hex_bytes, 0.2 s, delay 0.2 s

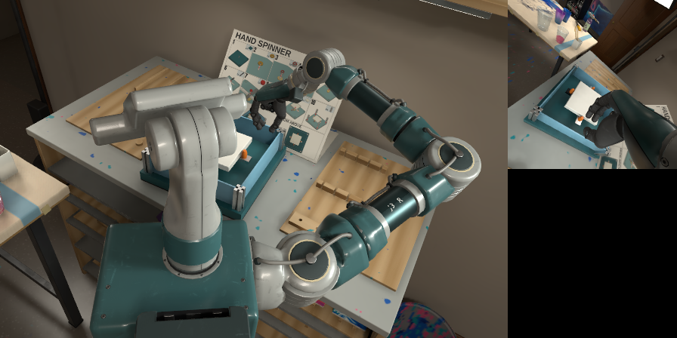R 88 620 819, 0 100 0, -89 0 45, 16, tips 15 32 124, 24 62 125, 6 62 126, -10 40 66, -21 39 59. Base. Camera 1708, 6 68 73, 100 -9 0

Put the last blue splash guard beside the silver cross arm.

done
